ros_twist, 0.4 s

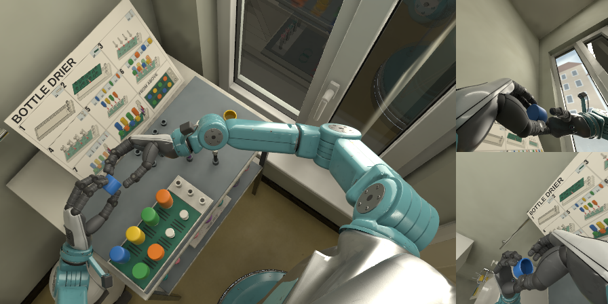R 544 -98 233, 7 100 0, 96 -7 -27, 44, tips 14 18 125, 21 77 125, 4 77 125. L 545 -61 233, -7 -100 -3, -50 6 -86, 32, tips 15 -22 124, 21 -68 125, 4 -69 125. Base. Camera 216 -3 1035, 18 -31 -93, -85 -53 1

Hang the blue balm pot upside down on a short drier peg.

right_twist: {linear: {x: -0.033, y: -0.153, z: -0.046}, angular: {x: -0.56, y: -0.15, z: 0.18}}
right_gripper: {position: 0.049}
right_thumb: {thumb_x: 0.000, thumb_y: 0.000, thumb_z: 0.000}
right_index: {index_x: 0.000, index_y: 0.000, index_z: 0.000}
right_middle: {middle_x: 0.000, middle_y: 0.000, middle_z: 0.000}
left_twist: {linear: {x: -0.028, y: 0.012, z: 0.019}, angular: {x: 0.55, y: 0.03, z: 0.07}}
left_gripper: {position: 0.017}
left_thumb: {thumb_x: -0.001, thumb_y: -0.003, thumb_z: 0.000}
left_index: {index_x: 0.000, index_y: 0.000, index_z: 0.000}
left_middle: {middle_x: 0.000, middle_y: 0.000, middle_z: 0.000}
cmd_vel: {linear: {x: 0.000, y: 0.000}, angular: {z: 0.000}}
